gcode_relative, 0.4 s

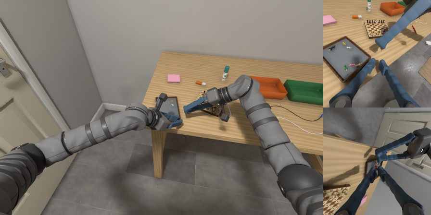R 634 15 84, 0 78 -63, -51 54 67, 4. L 593 54 44, 58 -53 -62, -66 -75 2, 12. Camera 99 17 629, 68 15 -71, 21 -98 0

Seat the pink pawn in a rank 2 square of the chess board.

T1 G91 G1 X27.5 Y-24.7 Z3.1 A-6.4 B-4.5 C-3.1 S4.3
T2 G91 G1 X15.7 Y23.2 Z4.6 A8.3 B9.7 C11.2 S12.1
